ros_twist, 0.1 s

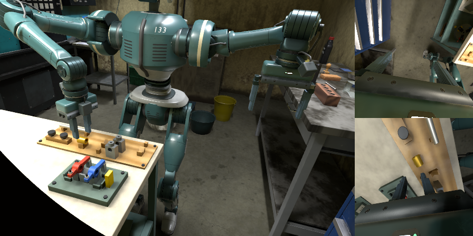R 421 -95 90, 0 0 -100, -96 27 0, 36. L 357 468 252, 0 0 -100, 0 -100 0, 110. Base. Camera 936 335 488, -86 -19 -47, -26 96 7

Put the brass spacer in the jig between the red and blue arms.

right_twist: {linear: {x: -0.059, y: -0.055, z: -0.066}, angular: {x: 0.03, y: 0.02, z: 0.61}}
right_gripper: {position: 0.036}
left_twist: {linear: {x: 0.000, y: 0.000, z: 0.000}, angular: {x: 0.00, y: 0.00, z: 0.00}}
left_gripper: {position: 0.110}
cmd_vel: {linear: {x: 0.000, y: 0.000}, angular: {z: 0.00}}
